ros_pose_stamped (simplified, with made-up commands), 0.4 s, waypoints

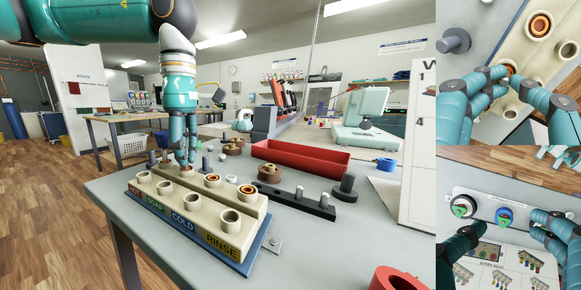R 361 -292 242, 1 0 -100, -52 86 0, 49, tips 0 -34 146, 12 33 147, -12 33 147. L 310 313 82, 0 0 -100, -72 -69 0, 1, tips 0 9 145, 12 -10 147, -12 -7 146. Base. Camera 172 68 186, 66 70 -28, 73 -68 0
right_pose: {position: {x: 0.3607, y: -0.2915, z: 0.2418}, orientation: {x: -0.269, y: 0.963, z: -0.001, w: 0.005}}
right_gripper: {position: 0.0494}
right_thumb: {thumb_x: 0.0000, thumb_y: -0.0338, thumb_z: 0.1458}
right_index: {index_x: 0.0115, index_y: 0.0327, index_z: 0.1468}
right_middle: {middle_x: -0.0115, middle_y: 0.0327, middle_z: 0.1468}
left_pose: {position: {x: 0.3097, y: 0.3134, z: 0.0820}, orientation: {x: 0.919, y: -0.394, z: 0.000, w: 0.003}}
left_gripper: {position: 0.0005}
left_thumb: {thumb_x: 0.0000, thumb_y: 0.0093, thumb_z: 0.1454}
left_index: {index_x: 0.0115, index_y: -0.0099, index_z: 0.1468}
left_middle: {middle_x: -0.0115, middle_y: -0.0067, middle_z: 0.1461}
base: {forward: 0.0000, left: 0.0000, turn_left: 0.000}

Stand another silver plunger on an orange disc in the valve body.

right_pose: {position: {x: 0.3605, y: -0.2911, z: 0.2416}, orientation: {x: -0.267, y: 0.964, z: 0.002, w: 0.007}}
right_gripper: {position: 0.0491}
right_thumb: {thumb_x: 0.0000, thumb_y: -0.0349, thumb_z: 0.1457}
right_index: {index_x: 0.0115, index_y: 0.0328, index_z: 0.1468}
right_middle: {middle_x: -0.0115, middle_y: 0.0328, middle_z: 0.1468}
left_pose: {position: {x: 0.3099, y: 0.3134, z: 0.0785}, orientation: {x: 0.919, y: -0.393, z: 0.004, w: 0.000}}
left_gripper: {position: 0.0025}
left_thumb: {thumb_x: 0.0000, thumb_y: 0.0114, thumb_z: 0.1453}
left_index: {index_x: 0.0115, index_y: -0.0119, index_z: 0.1468}
left_middle: {middle_x: -0.0115, middle_y: -0.0087, middle_z: 0.1461}
base: {forward: -0.0001, left: 0.0005, turn_left: 0.000}
